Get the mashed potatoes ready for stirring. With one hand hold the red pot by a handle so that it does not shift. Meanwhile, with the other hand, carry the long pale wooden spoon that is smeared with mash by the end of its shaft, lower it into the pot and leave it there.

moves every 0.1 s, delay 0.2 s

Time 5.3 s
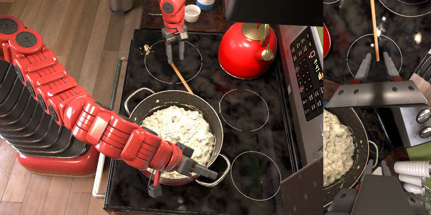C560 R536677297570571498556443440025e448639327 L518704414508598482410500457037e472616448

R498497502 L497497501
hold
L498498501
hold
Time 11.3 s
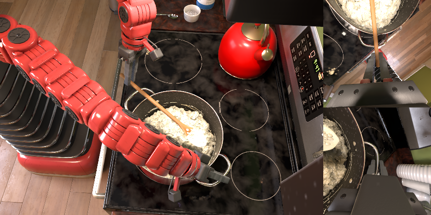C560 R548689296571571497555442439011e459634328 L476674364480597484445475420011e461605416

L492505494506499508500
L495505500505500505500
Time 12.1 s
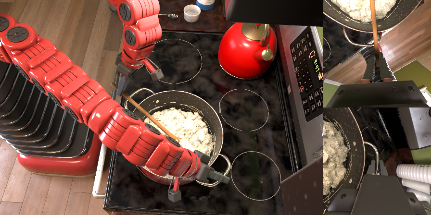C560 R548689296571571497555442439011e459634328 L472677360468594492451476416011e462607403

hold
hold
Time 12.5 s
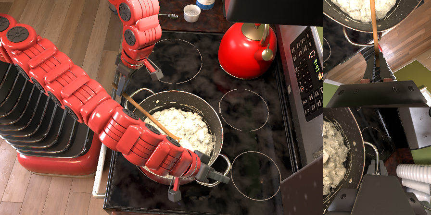C560 R548689296571571497555442439011e459634328 L472677360468594492451476416011e462607404

hold
L498499502
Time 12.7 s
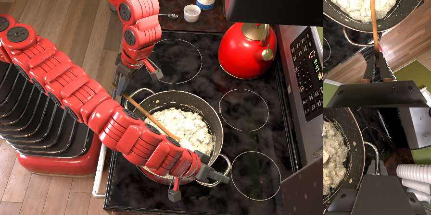C560 R548689296571571497555443439011e459634327 L472677361468594492451476416015e462607404

hold
hold
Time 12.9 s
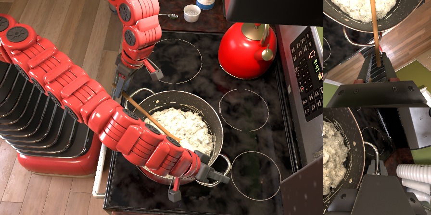C560 R548689296571571497555443439011e459634327 L472678361468594492451476416034e462607404

hold
L502493503498499499500
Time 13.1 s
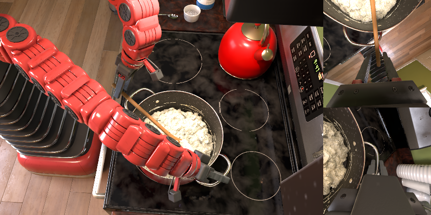C560 R548689296571571497555443439011e459634327 L472677361468594492451476416034e462607404

L507486506496499498507
R498498502 L515481514496498494500e506492526
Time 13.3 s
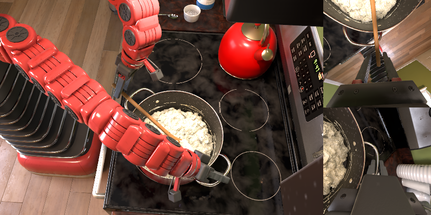C560 R548689296571571497555443439011e459634328 L472677361468594491451476416034e462607404

L521482523498499488534e502494531
L525481531502499484500
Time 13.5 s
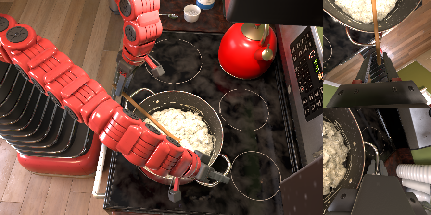C560 R548689296571571497555443439011e459634327 L475674362471595489451475416038e463604408

L525478534506500483528
L522477531508500485500
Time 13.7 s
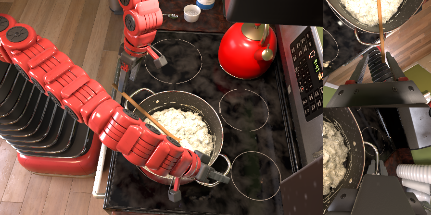C560 R548689296571571497555442439011e459634327 L480671367480597489450480416067e463603414

R497498501500499500512 L517478525508500488500e493480503
L510484517507500493500e496489498
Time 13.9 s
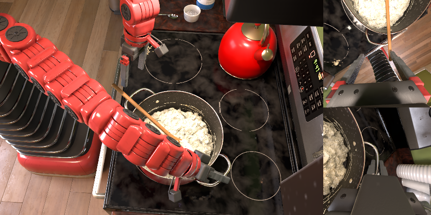C560 R548689296571571497555442439011e459633327 L484667372490599493448489415080e461599417

hold
hold
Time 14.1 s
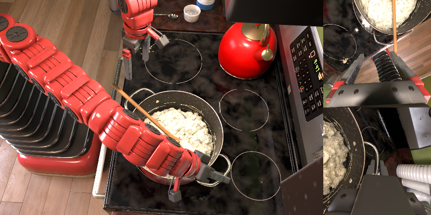C560 R548689296571571497555442440023e459634327 L486664376495600498448495415080e460596417

hold
R494494503
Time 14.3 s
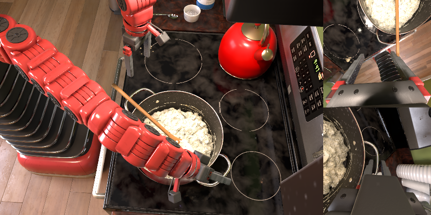C560 R548689296571571497555442440023e459634327 L487663376496600499448497415080e460596417

R488488502
R478478502 L499499502
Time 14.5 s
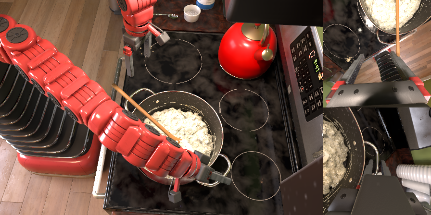C560 R548689296571571498556443440023e459634327 L487663376496600499448497415080e460596417

R470469500500501500509
R469464494500500500500
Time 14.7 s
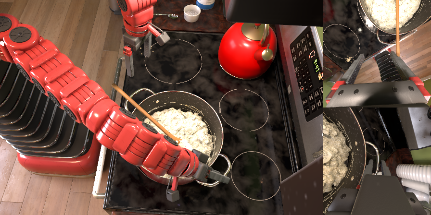C560 R545686296571571497555442440023e456636329 L487663376496600499448497415080e460596416

R474462484500500500540e487482489
R483463472
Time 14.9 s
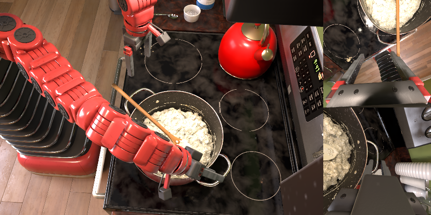C560 R539680295570571496555442440031e451638329 L487663376496600499448497415080e460596416

R489465463501500500534 L499499501
R494469464
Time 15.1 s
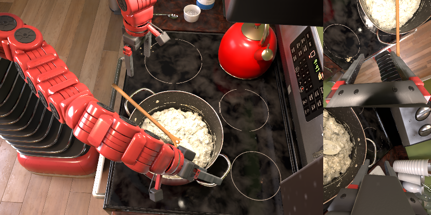C560 R536674291571571497555442440060e450633326 L487663376496600499448497415080e460596416

R495474470
R496480481
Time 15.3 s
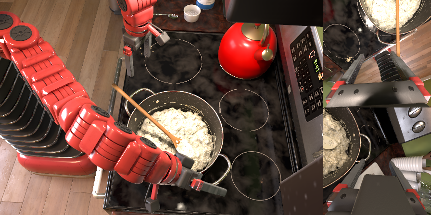C560 R535669284571571497555443439080e450626321 L487663376496600499448497415080e460596416

R496490491
hold
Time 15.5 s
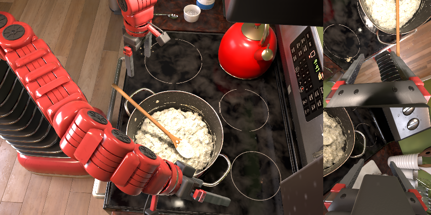C560 R534666280570571497555443439080e451621317 L487663376496600499448497415080e460596416

L499499502
hold
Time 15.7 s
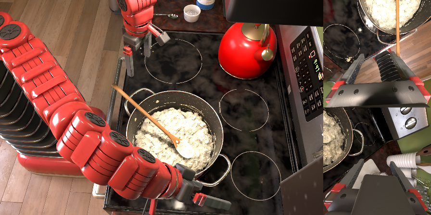C560 R534664279571571497555443439080e451619317 L487663376496600499448497415080e460596416

hold
hold
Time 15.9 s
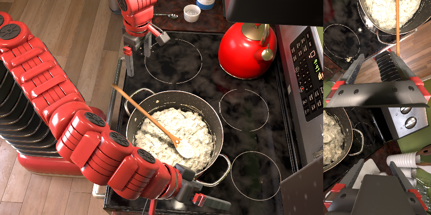C560 R534664279571571497555443439080e450619317 L487663376496600499448497415080e460596416

hold
R499498503 L499499503
hold
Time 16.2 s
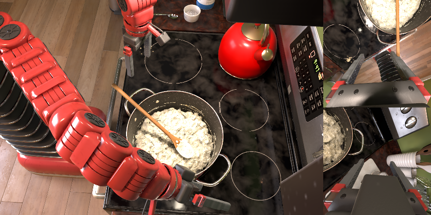C560 R534665279571571497555443439080e450619317 L487663376496600499448497415080e460596416

hold
hold
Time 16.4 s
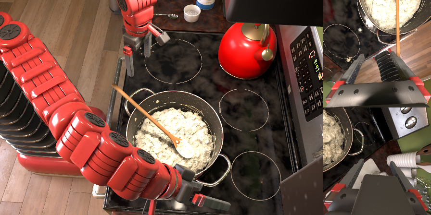C560 R534664279570571497555443439080e450620317 L487663377496600499448497415080e460596417

hold
hold
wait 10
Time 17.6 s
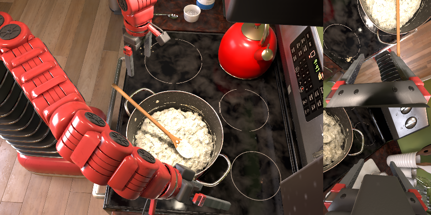C560 R534664279571571497555443439080e450620317 L487663377496600499448497415080e460596417

hold
hold
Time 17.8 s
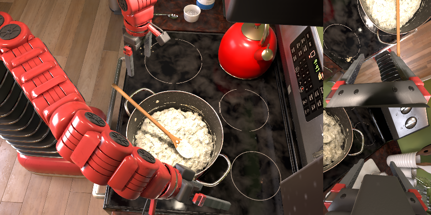C560 R534664279570571497555443439080e450620317 L487663377496600499448497415080e460596417

hold
hold
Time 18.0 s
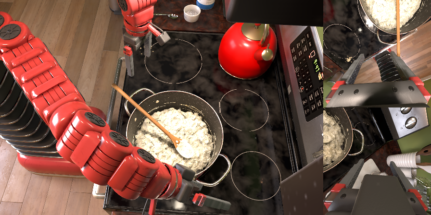C560 R534664279570571497555443439080e450620317 L487663377496600499448497415080e460596417

hold
hold
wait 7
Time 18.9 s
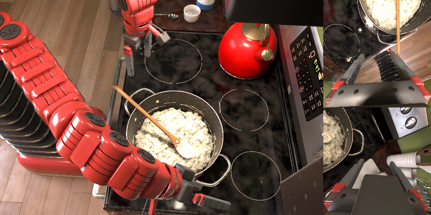C560 R534664279570571497555443439080e450620317 L487663377496600499448497415080e460596417

hold
hold
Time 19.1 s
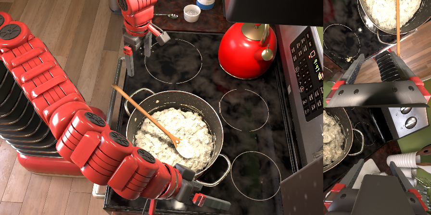C560 R534664279570571497555443439080e450620317 L487663377496600499448497415080e460596417

hold
hold
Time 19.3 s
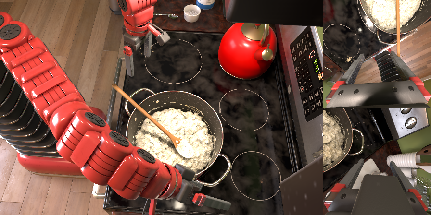C560 R534664279570571497555443439080e450620317 L487663377496600499448497415080e460596417

done
